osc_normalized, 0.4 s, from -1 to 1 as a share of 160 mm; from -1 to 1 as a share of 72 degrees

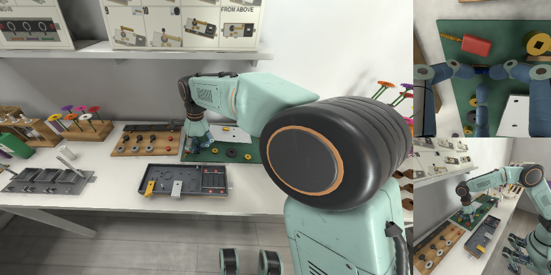R 482 269 28, -6 -1 -100, 87 -49 -5, 23, tips 0 -20 132, 17 10 132, -17 10 132. Base. Head 3 45. Camera 103 214 468, 70 3 -71, 5 -100 0

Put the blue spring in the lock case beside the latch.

[0.000, -0.004, -0.084, 0.000, 0.003, 0.000, 0.67, 0.000, 0.000, 0.000, 0.000, 0.000, 0.000, 0.000, 0.000, 0.000, 0.000, 0.000, 0.000, 0.000, 0.000]
